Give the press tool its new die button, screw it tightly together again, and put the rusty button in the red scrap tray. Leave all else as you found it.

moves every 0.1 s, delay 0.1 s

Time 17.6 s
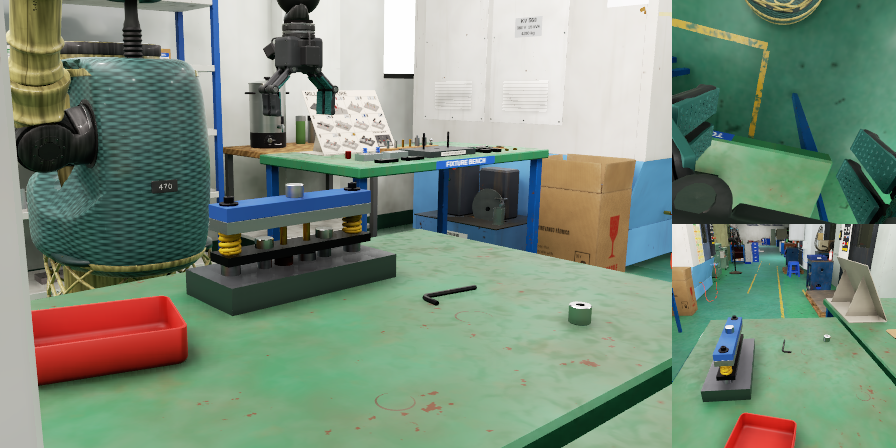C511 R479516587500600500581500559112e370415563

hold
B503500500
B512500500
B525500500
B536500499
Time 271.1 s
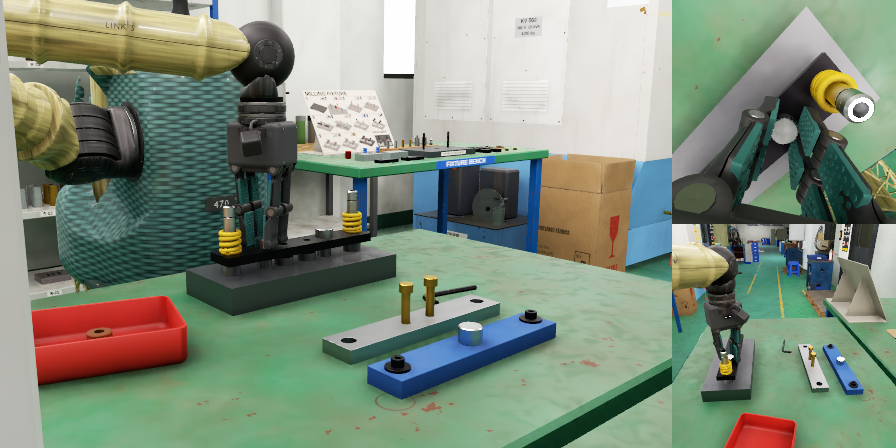C511 R473550473500600500411500546021e358482443

R501500501500553500500
R501500501500552500500e501486506
R501500501499552500500e501487505
R501500501499552500500
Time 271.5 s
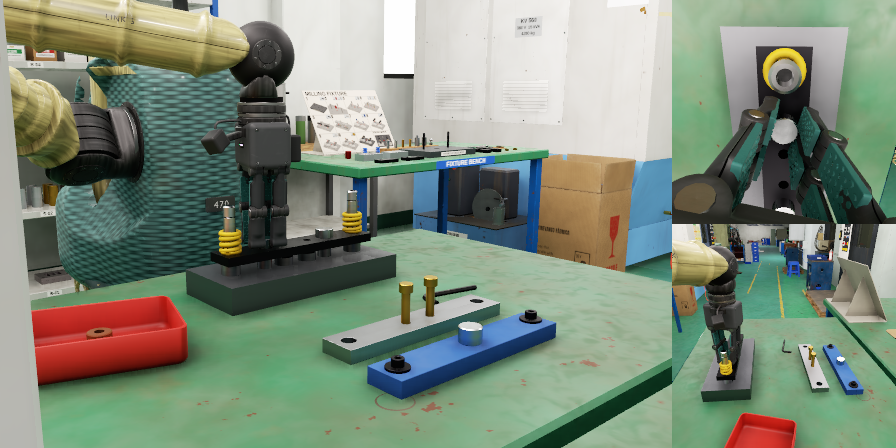C511 R473550473500600500470500595021e358476445

R501500501500552500500e501485507
R501500501500552500500
R501500501499552500500e501485507
R501500501499552500500
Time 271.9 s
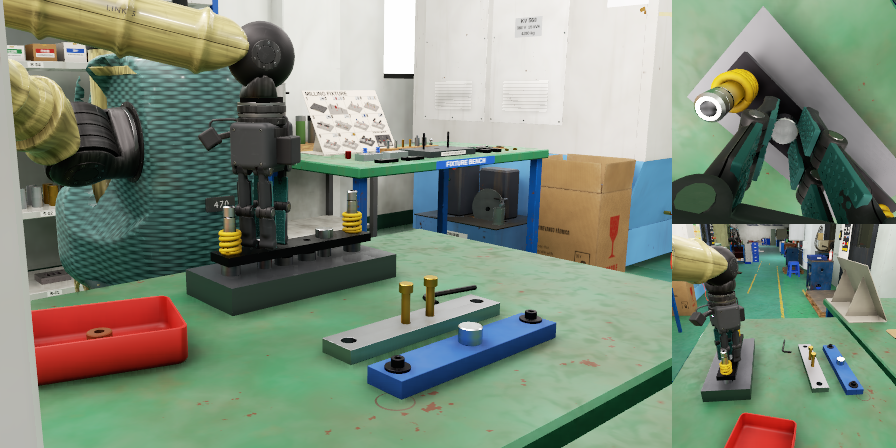C511 R473550473500600500545500589021e358470449

R501500501500553500500e502483509
R501500501500554500500e502482510
R501500501499554500500e504480511
R501500501499555500500e504479512
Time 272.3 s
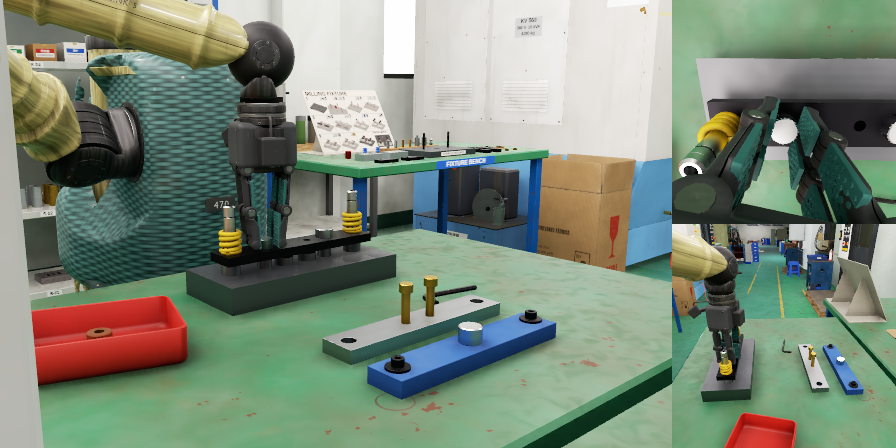C511 R473550473500600500595500530021e359463452

R501499501500556500500
R501500500500493500500e500503498
hold
hold
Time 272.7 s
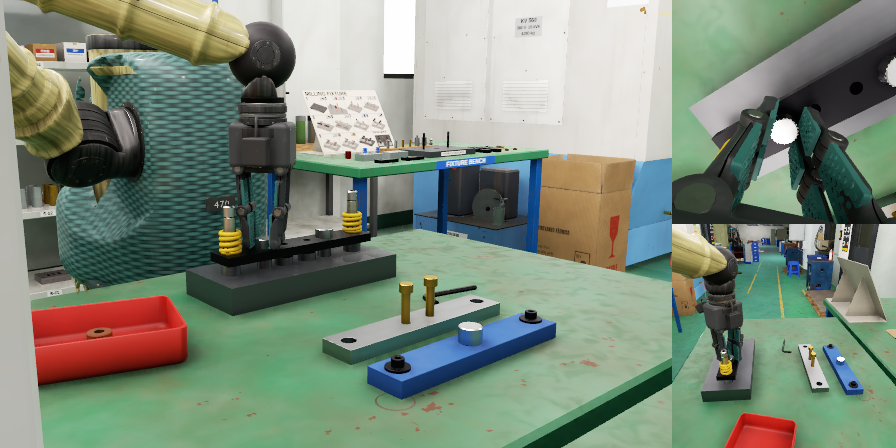C511 R473550473499600500600501497022e360456456

hold
hold
R500500500500503499500
R500500500500507499500
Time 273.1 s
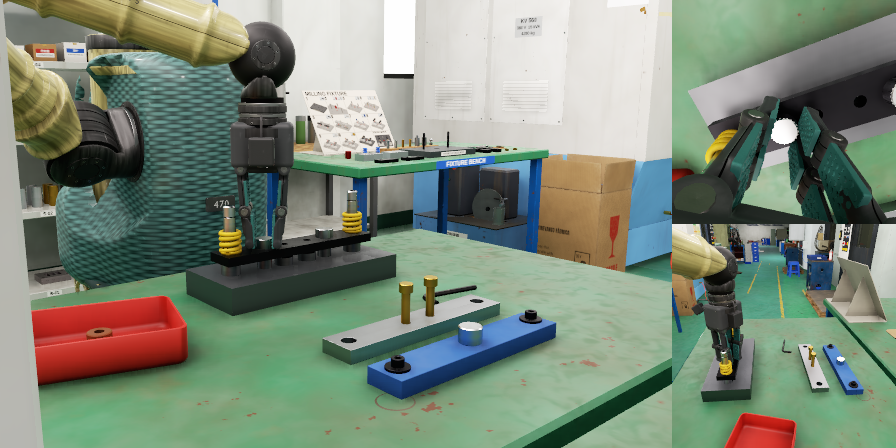C511 R473550473499600500600501505022e360459455

R500500500500510499500
R500500500501511499500
R500500500500511499500
R500500500500510500500e500498501
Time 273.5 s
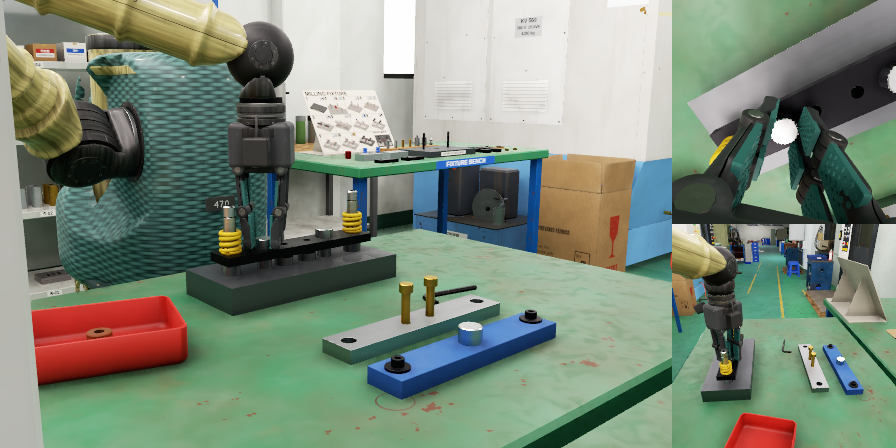C511 R473550473500600500600500491022e360457456

R500500500500506500500
hold
hold
R500500500500505500500
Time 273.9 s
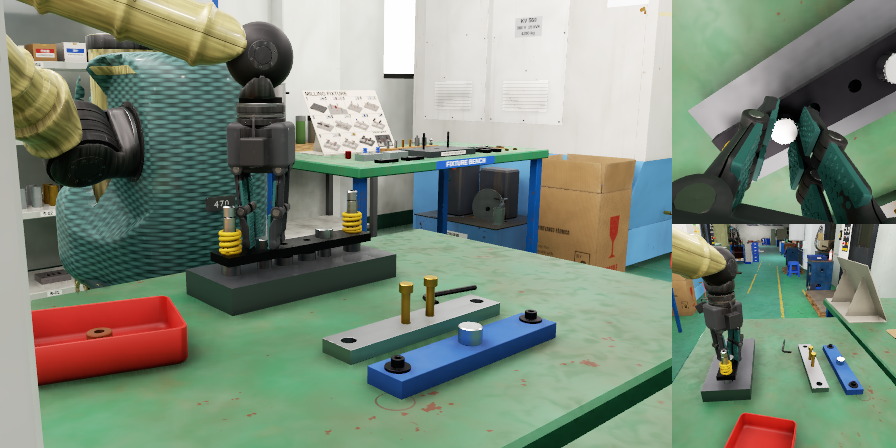C511 R473550473500600500599500485021e360457456

R500500500500509500500
R500500501500511500500
R500500501500511500500
R500499501500511500500e501497502
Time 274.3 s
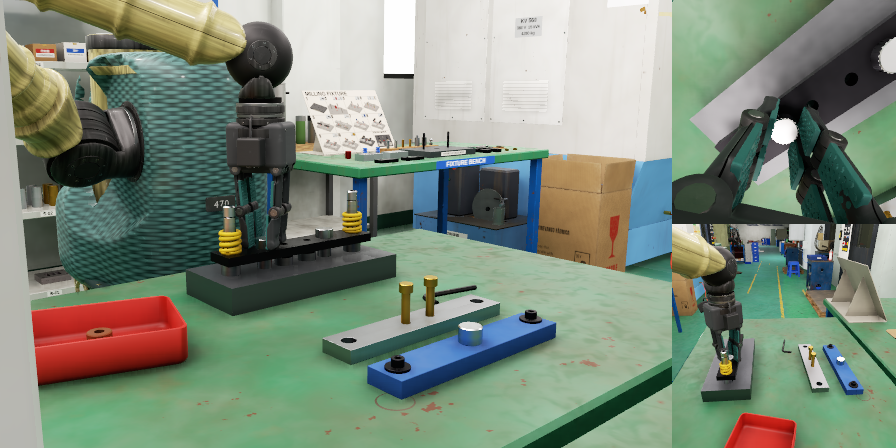C511 R473550473501600500597500474021e360455457

R500499501500511500500
R500499501500508500500
hold
hold
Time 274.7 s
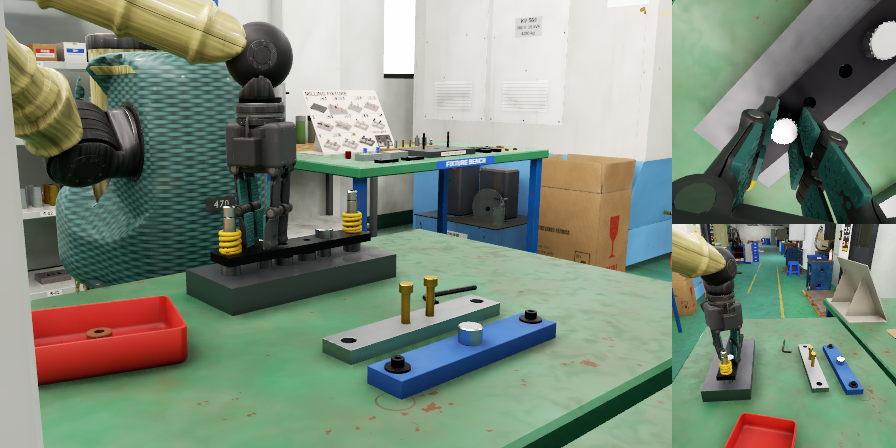C511 R473550473501600500593500463021e360454458

R500499500500501500500
R500499500500500500510
R500499500500500500507
hold
hold
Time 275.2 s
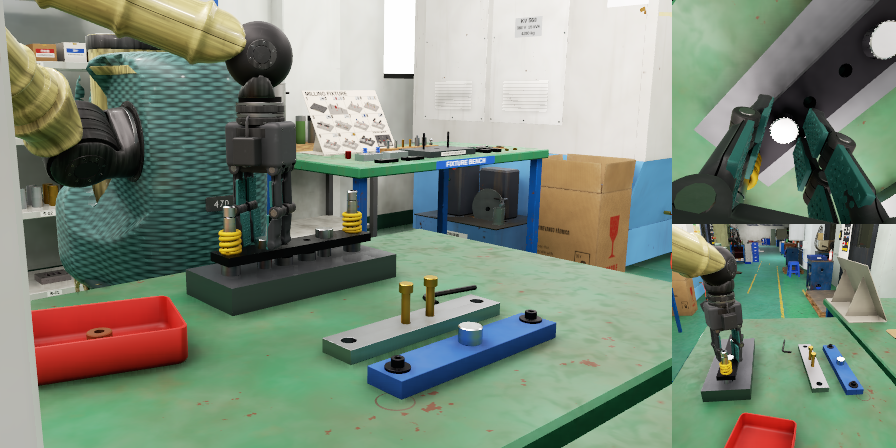C511 R473550473501600500593499463032e360454458

R501499500
R500490500
R500478501500500500535e494495505
R501463501500499500500e492492508
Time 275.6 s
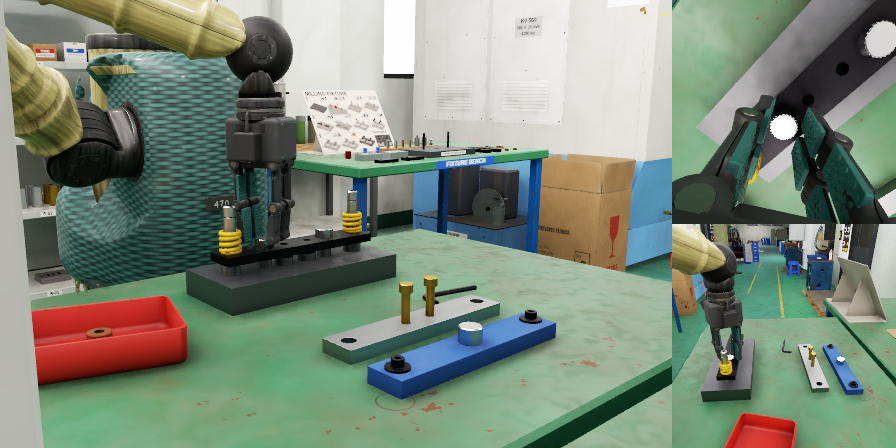C511 R473547473501600500593499463029e360453458

R503456499500496501500e493491508
R511460491500484501500e502496503
R519472484500470500500e512505494
R527491478500458500500e522515485
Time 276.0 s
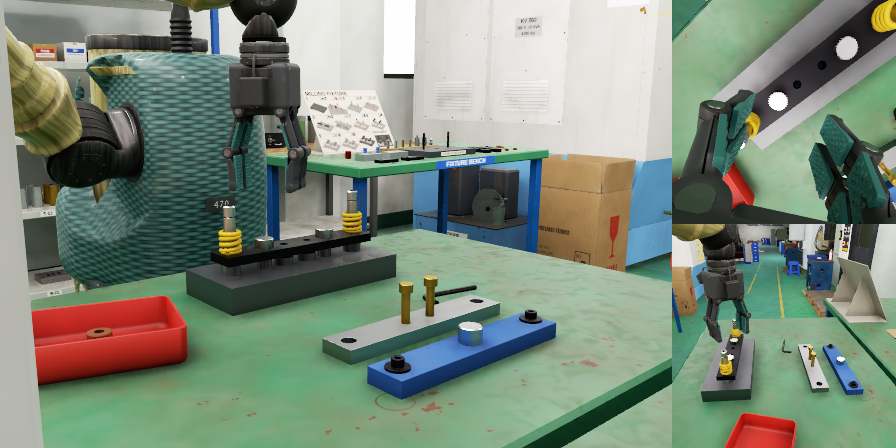C511 R476530471500600500598500479064e358450461

R531506476500452501500e528522480
R533514475500450501500e531527479
R533515474499450500500e530527481
R531515475499450499500e529526483
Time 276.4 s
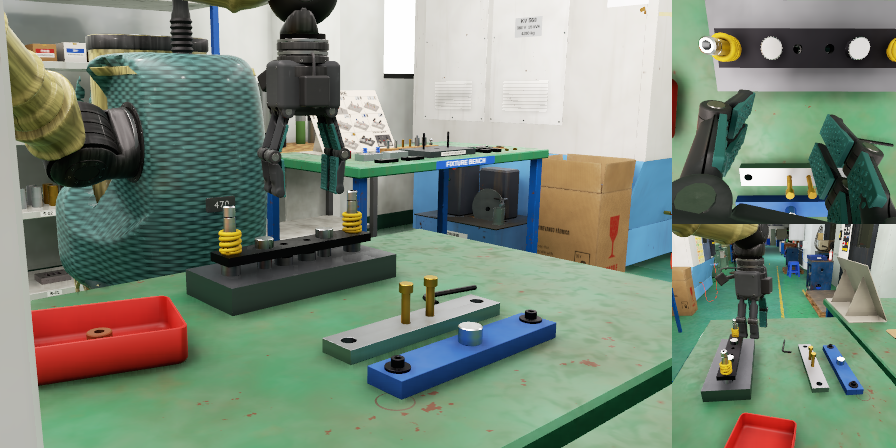C511 R489532461500600501588500547064e369459453

R531515476500451499500e528525485
R531516476499452500500e529525486
R531516475499452500500e529525488
R531515476499452499500e529524490
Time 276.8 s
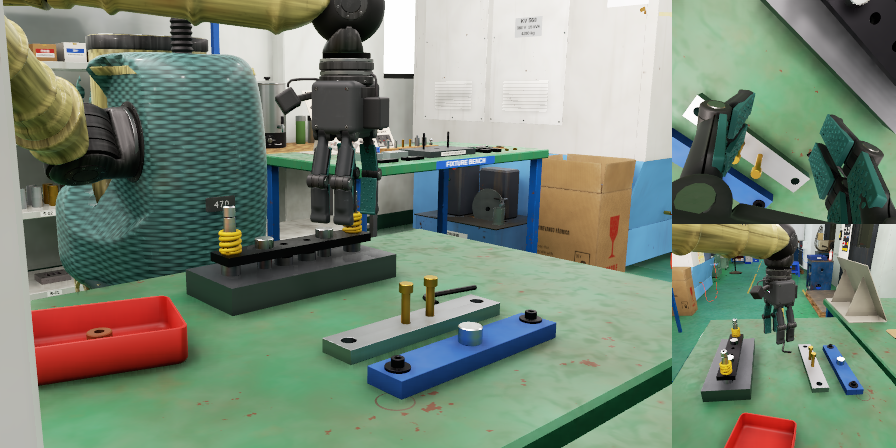C511 R502538450500600501534500594064e381470447

R531515476499452499500e528524492
R530515476499453500500e529524493
R529515477499454500500e529524494
R524512481499462499500
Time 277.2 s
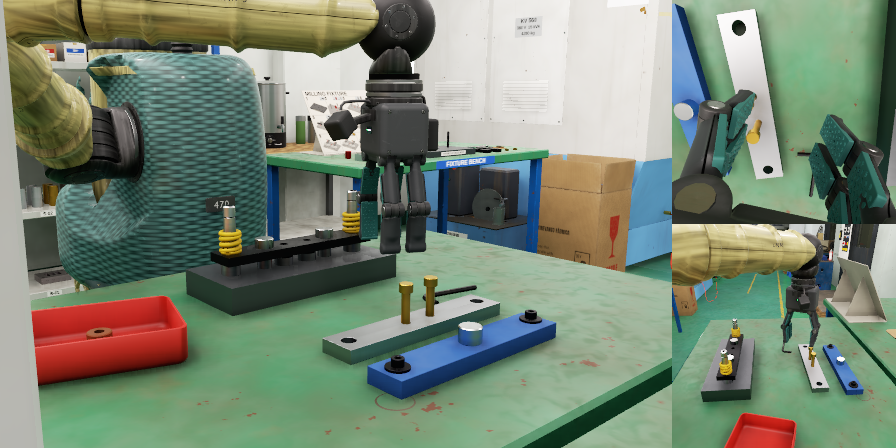C511 R515544439500600501465499594064e394480443

R518509487499473499500
R510505493499485499500
R504502497
R500500499500499500500
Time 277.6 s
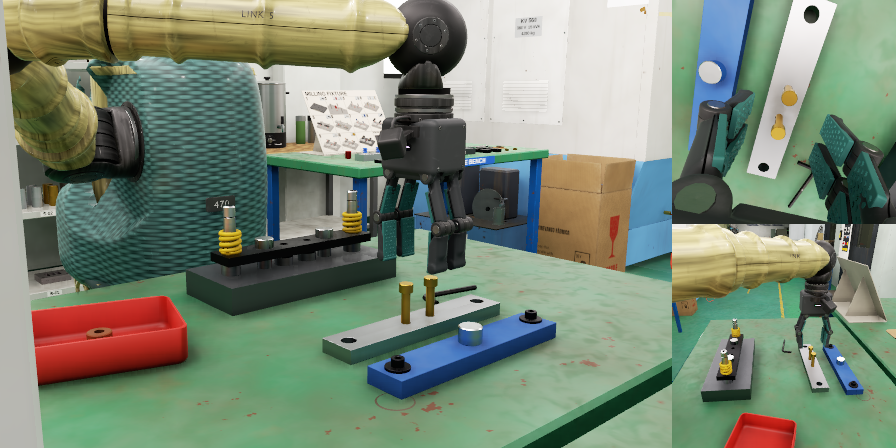C511 R522547434500600500435500576064e401485442

hold
R501500501500500500497
R500505500
R498513499499501500500
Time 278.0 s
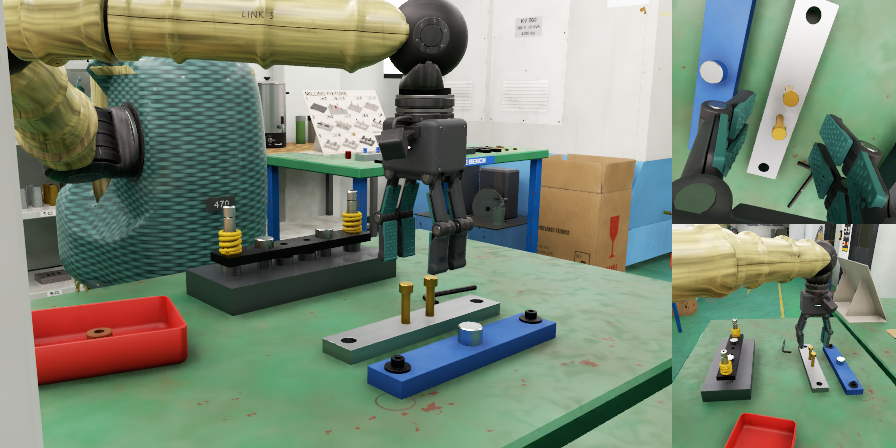C511 R522548434500600500435500576061e402485442

R498523499e499511496
R499530500e500515495
R500531500e501516495
R500526500
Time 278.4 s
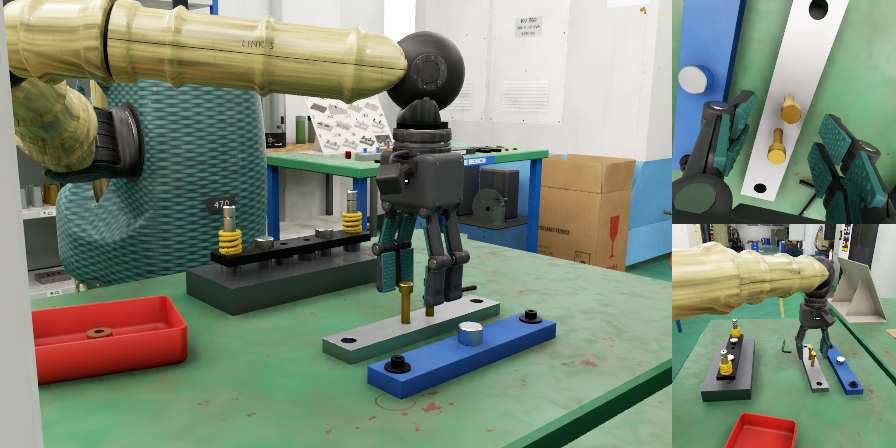C511 R521558434500600500436500577061e401489441

R500519500
R500513500
R500508501
hold
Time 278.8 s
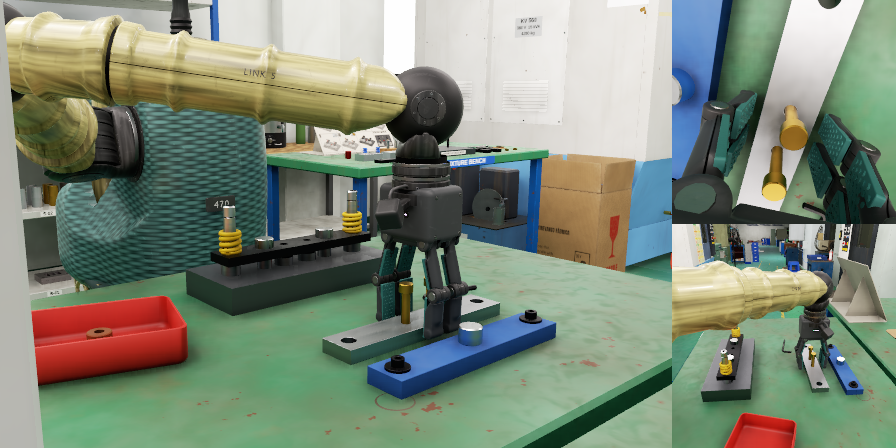C511 R521566434500600500436500577061e402493440

hold
R500500500500500500460
R500500500500500500460
R500500500500500500460
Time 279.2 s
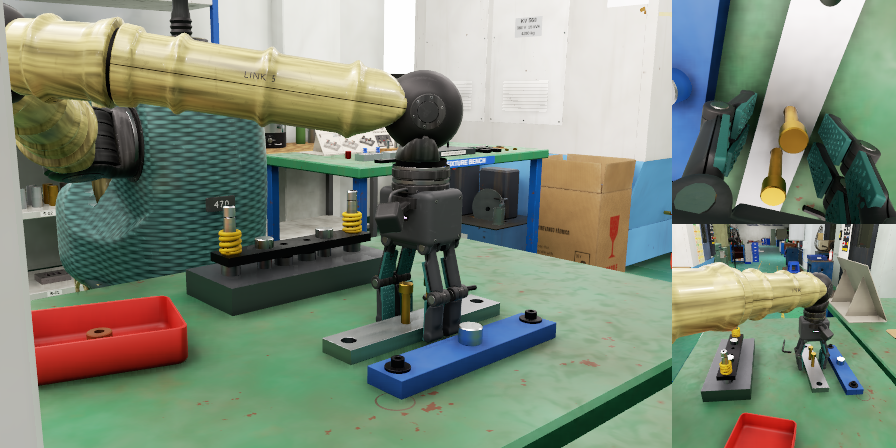C511 R521566434500600500436500577056e402493440

R500499500500500500460
R500500501500500500490
R500500501500500500490
R500500501500500500490
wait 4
R500492500
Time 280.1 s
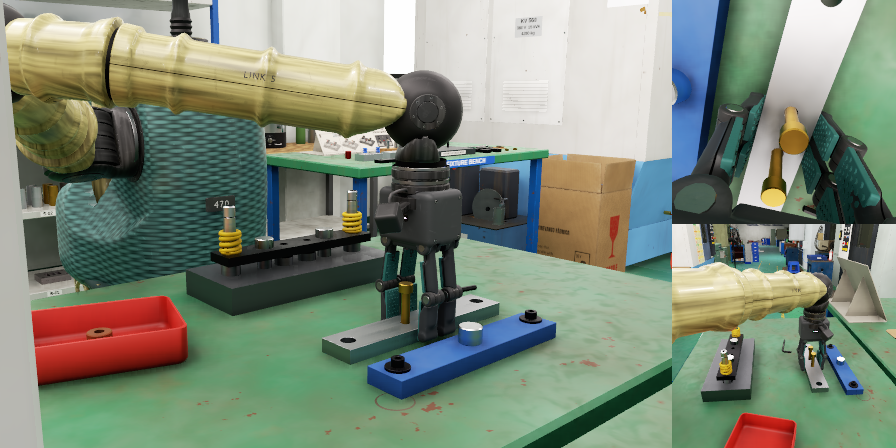C511 R521566434500600500436500577046e402493440

R500482500e499496501
R501469500
R500461501
R501455502
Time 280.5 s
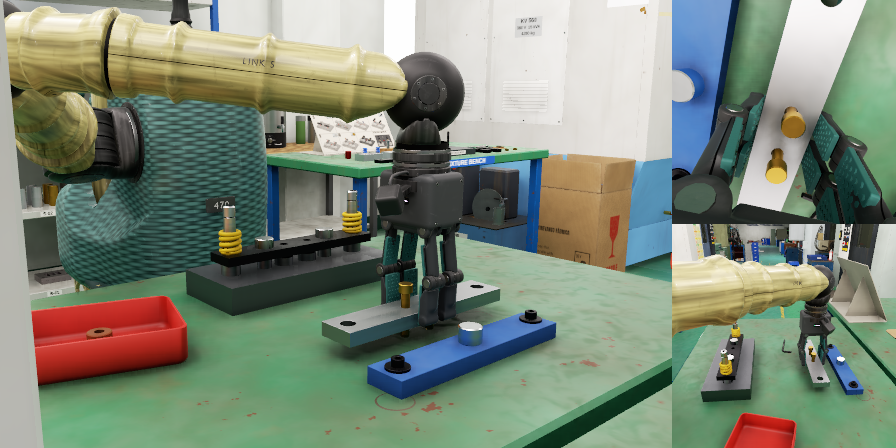C511 R521560434500600500436500577046e401492440

R500457503e499484505
R495459507
R489462514
R481467525e481483503
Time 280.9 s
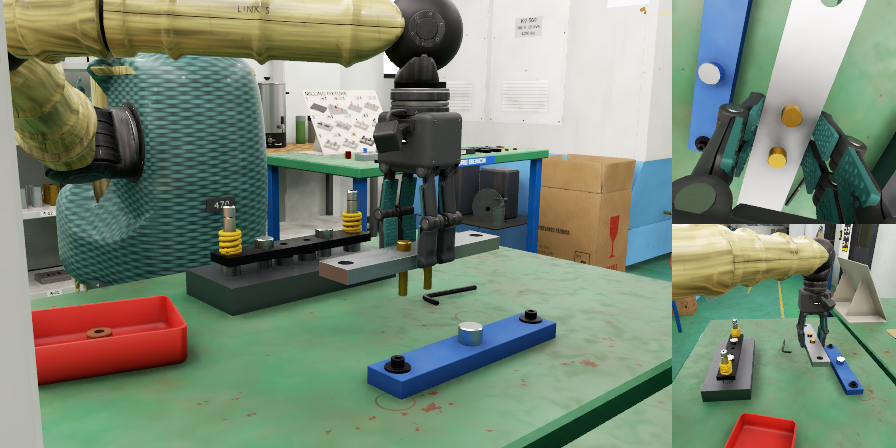C511 R520544436500600500436500577046e400485442

R475473534e475488501
R472479537e473487502
R471480537e473486503
R470479539e474486504
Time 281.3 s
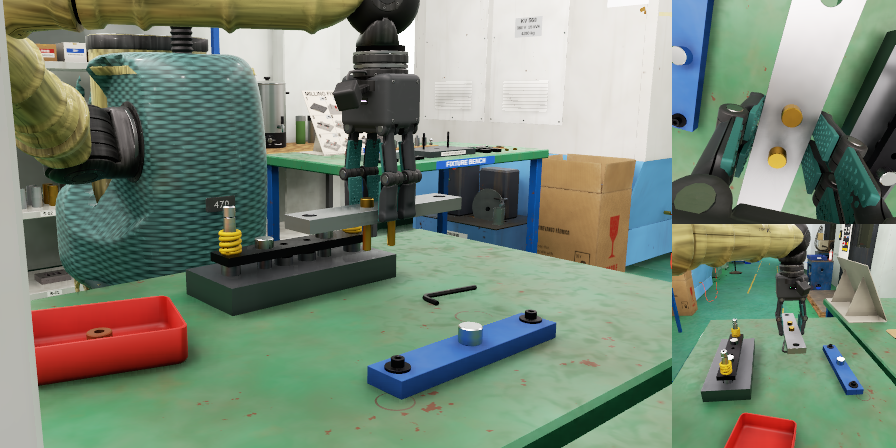C511 R509535449500600499436501577046e390479443

R470479539e475487505
R471479539e476488505
R471481539
R470482539501501501500
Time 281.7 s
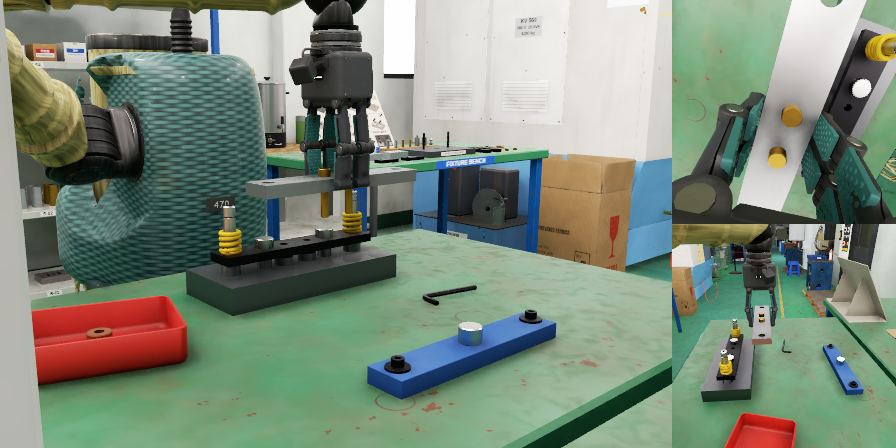C511 R496528466501600499436501577046e379474445

R471486538e479491505
R476497531
R483509523
R491514512
